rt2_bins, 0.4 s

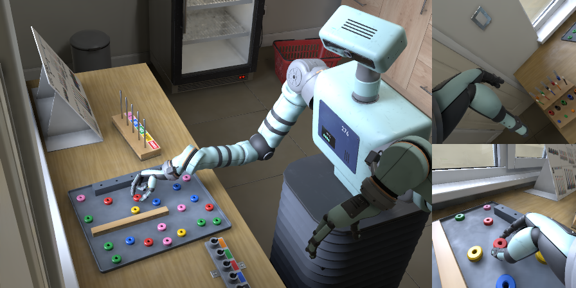R 603 -248 23, 61 36 -71, 51 -86 0, 10, tips 13 24 104, 13 57 105, 6 37 59. L 404 390 426, 0 0 -100, -100 0 0, 81, tips 13 10 103, 18 -89 104, 3 -90 105. Base. Camera 889 870 1137, -34 -71 -62, -92 39 6

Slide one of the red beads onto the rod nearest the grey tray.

0 111 95 172 128 128 117 255 128 127 129 128 131 129 128 128 126 128 128 128 128 128 128 0 128 128 128 128 128 128 128 128 128 128 128 128
